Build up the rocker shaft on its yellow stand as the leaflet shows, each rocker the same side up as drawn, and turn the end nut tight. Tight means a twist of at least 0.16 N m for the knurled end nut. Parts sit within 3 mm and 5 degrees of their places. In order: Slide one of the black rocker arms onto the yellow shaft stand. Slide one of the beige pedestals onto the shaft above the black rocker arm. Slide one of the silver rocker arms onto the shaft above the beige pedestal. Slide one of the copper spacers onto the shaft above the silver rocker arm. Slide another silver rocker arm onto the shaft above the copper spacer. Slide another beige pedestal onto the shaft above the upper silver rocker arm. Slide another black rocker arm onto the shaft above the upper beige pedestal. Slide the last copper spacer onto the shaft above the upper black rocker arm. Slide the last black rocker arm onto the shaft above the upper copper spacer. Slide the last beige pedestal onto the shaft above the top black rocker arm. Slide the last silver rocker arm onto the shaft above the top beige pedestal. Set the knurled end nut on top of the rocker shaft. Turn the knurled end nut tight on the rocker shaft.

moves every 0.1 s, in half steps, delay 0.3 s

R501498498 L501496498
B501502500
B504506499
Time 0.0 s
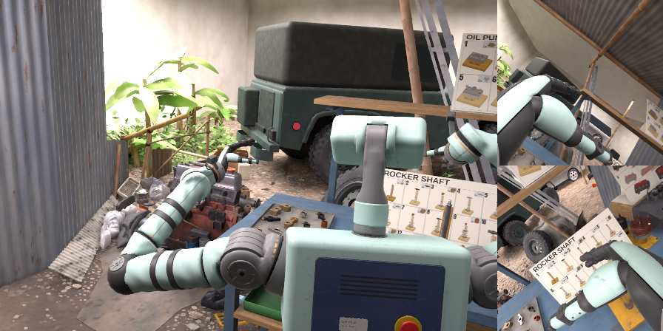C515 R630567525455537582589529536080t513490603i518589604m503590605e689565446 L507573545597485517522537410081t513510603i518411604m503411605e438631466

B507512498
B511519498
B514525498
B517531497
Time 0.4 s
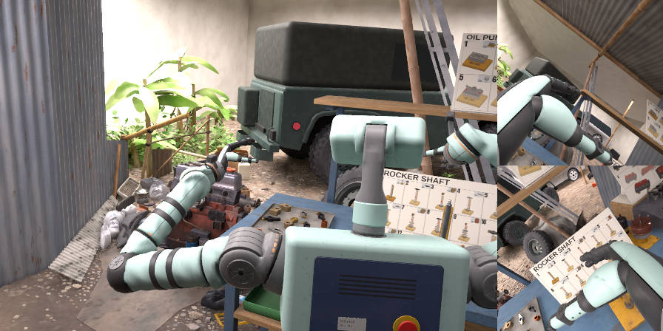C515 R628567526455537582589529535080t513490603i518589604m503590605e686564447 L506572546597485517521537409081t513510603i518411604m503411605e435631468

B521537496
R497496497 L497498497 B524541495
B526545495
B528549495
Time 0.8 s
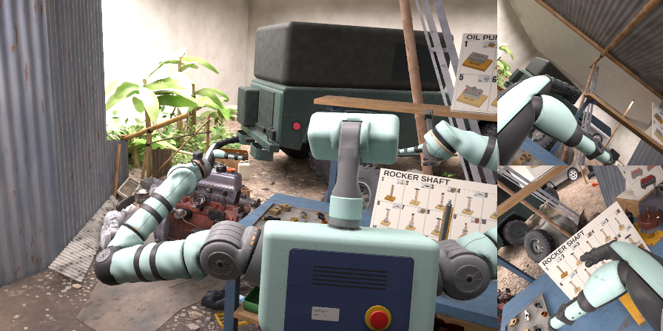C515 R618567532456537582589529535080t513490603i518589604m503590605e677564452 L495572554598485516521537409081t513510603i518411604m503411605e427631475

B530553494
B532556494
B534558494
B535560493
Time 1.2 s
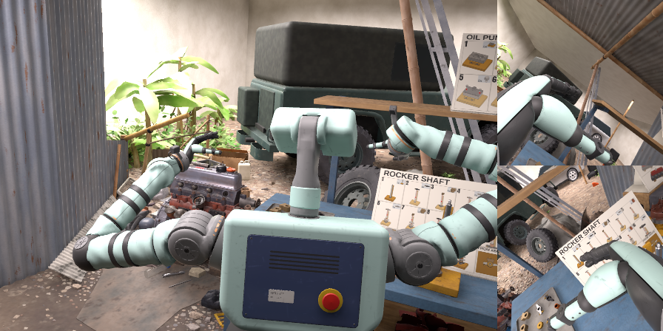C515 R599567545458537583590529533080t513490603i518589604m503590605e658565463 L477572568598485515519536409081t513510603i518411604m503411605e408631489

B535561493
B534560493
B534560494
B534559494
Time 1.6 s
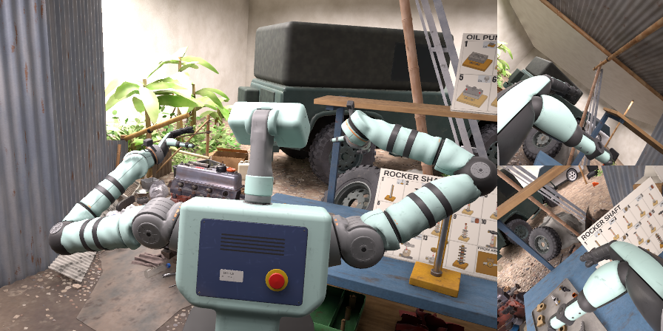C515 R576567561459537584590529531080t513490603i518589604m503590605e634565477 L454573587598485513518536409081t513510603i518411604m503411605e384631508

B533557494
B532555494
B530552494
B528548494
